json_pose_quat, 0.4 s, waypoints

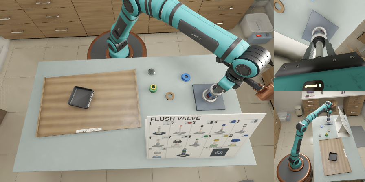R 869 97 1014, 0 0 -100, -12 99 0, 36. Base. Camera 868 -363 1688, -31 20 -93, 61 80 -3
{"arm": {"position": [0.869, 0.097, 1.014], "rotation": [0.001, -0.059, 0.998, 0.001], "gripper": 0.036}, "base": [0.000, 0.000, 0.000]}

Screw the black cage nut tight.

{"arm": {"position": [0.869, 0.096, 1.015], "rotation": [0.001, -0.152, 0.988, 0.001], "gripper": 0.054}, "base": [0.001, -0.001, 0.000]}
